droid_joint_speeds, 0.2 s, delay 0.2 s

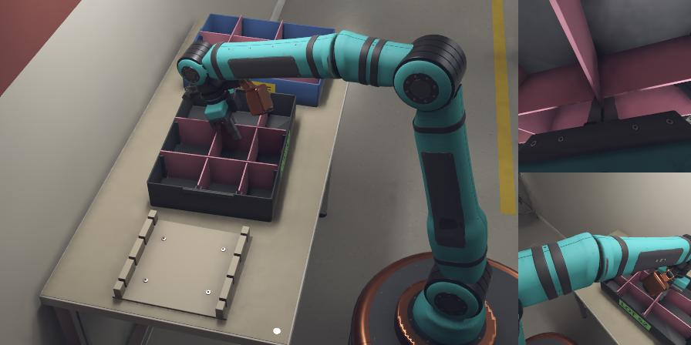R joints 14 13 97 -6 92 165, 663 -173 53, -38 -2 -92, 4 -100 0, 2. Camera 315 1070 1155, 16 -70 -69, -97 -23 0

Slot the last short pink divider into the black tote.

[0.00, 0.00, 0.00, 0.00, 0.00, 0.00, 0.85]
